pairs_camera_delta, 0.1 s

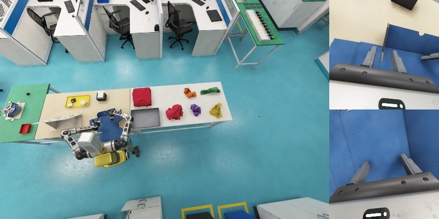R -792 125 1695, -44 42 79, -30 -90 31, 84. L -945 135 1645, -25 -49 83, 96 -26 13, 40. Base. Camera 1682, 4 -34 -94

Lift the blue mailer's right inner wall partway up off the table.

R: position x=+1 y=+3 z=+15 rotation rx=+0.1 ry=+1.2 rz=+0.9 | L: position x=-1 y=+0 z=-1 rotation rx=-0.7 ry=+0.2 rz=+0.4 | base forward=+0 left=+0 turn_left=+0.0
